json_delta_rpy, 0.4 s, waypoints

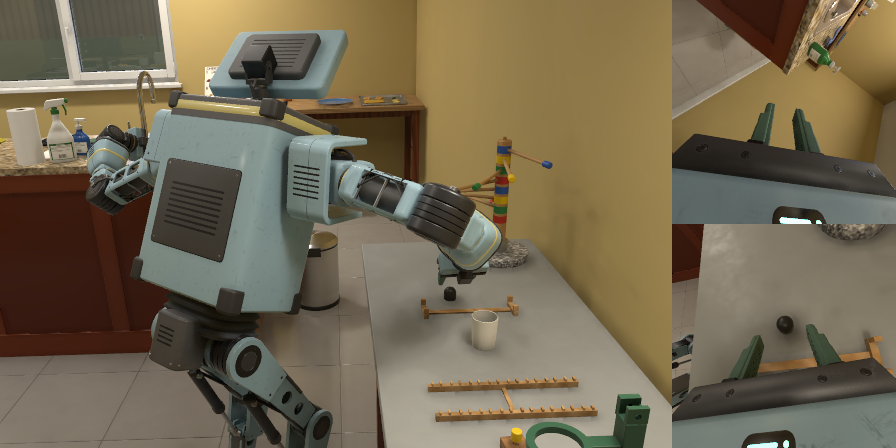R 315 -422 78, 52 44 -73, 65 -76 1, 60. L 363 782 265, 92 5 -38, 33 38 86, 27. Base. Camera -937 -1012 732, 74 57 -34, 60 -80 -3

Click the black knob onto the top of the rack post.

{"right": {"position": {"x": -3.8, "y": 0.8, "z": -8.3}, "rotation": {"roll": 1.1, "pitch": 0.9, "yaw": -0.4}}, "left": {"position": {"x": 0.2, "y": 0.1, "z": 0.5}}}
